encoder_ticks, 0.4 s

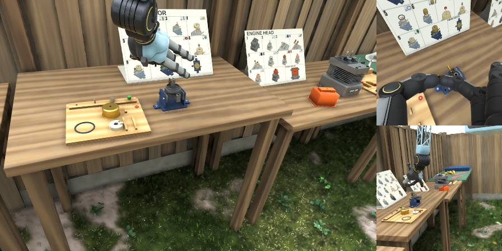R joints 31 67 7 106 6 -39 78, 764 -334 175, 64 -33 -69, -44 -90 2, 0, tips 0 -13 158, 30 110 169, 0 8 160, -30 106 171. Torso joints 902. Camera -36 -156 503, 76 -30 -58, -31 -95 9
2401,2815,2131,3249,2119,1601,2936,0,0,-13,158,30,110,169,0,8,160,-30,106,171,902

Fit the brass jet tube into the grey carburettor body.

2443,2945,2131,3216,2011,1219,2982,0,0,-10,156,30,112,168,0,4,158,-30,105,172,904
